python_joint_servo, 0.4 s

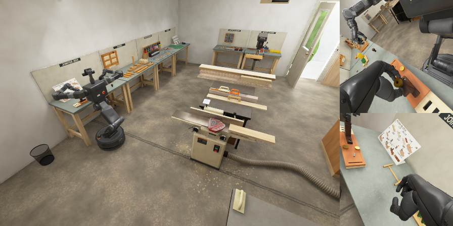R joints 69 105 -61 116 109 -59 -18, 340 -430 1067, 0 1 -100, 88 48 0, 6, tips 18 32 106, 18 62 108, 6 43 74, -10 40 66, -22 39 59. L joints 91 39 -87 105 119 -68 -51, 371 56 1022, 0 0 -100, 38 93 0, 27, tips 16 -25 125, 25 -67 126, 6 -67 125, -9 -40 59, -22 -41 53. Torso joints 322. Base. Camera -1992 1375 2289, 37 -72 -59, -89 -45 -1
right.servo_j([1.203, 1.827, -1.060, 2.031, 1.907, -1.027, -0.308])
right.gripper.move(0.006)
right.move_thumb(0.018, 0.032, 0.106)
right.move_index(0.018, 0.062, 0.108)
right.move_middle(0.006, 0.043, 0.074)
right.move_ring(-0.010, 0.040, 0.066)
right.move_little(-0.022, 0.039, 0.059)
left.servo_j([1.591, 0.684, -1.522, 1.832, 2.076, -1.187, -0.896])
left.gripper.move(0.027)
left.move_thumb(0.016, -0.025, 0.125)
left.move_index(0.025, -0.067, 0.126)
left.move_middle(0.006, -0.067, 0.125)
left.move_ring(-0.009, -0.040, 0.059)
left.move_little(-0.022, -0.041, 0.053)
torso.move(0.322)
base.move(0.000, 0.000, 0.000)

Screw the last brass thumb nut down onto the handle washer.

right.servo_j([1.206, 1.831, -1.048, 2.027, 1.915, -1.036, -0.310])
right.move_thumb(0.018, 0.031, 0.106)
left.servo_j([1.762, 0.810, -1.697, 2.136, 1.599, -0.858, 0.115])
left.gripper.move(0.029)
left.move_thumb(0.015, -0.025, 0.125)
left.move_index(0.024, -0.069, 0.125)
left.move_middle(0.006, -0.068, 0.125)
left.move_ring(-0.009, -0.041, 0.063)
left.move_little(-0.021, -0.039, 0.056)
torso.move(0.317)
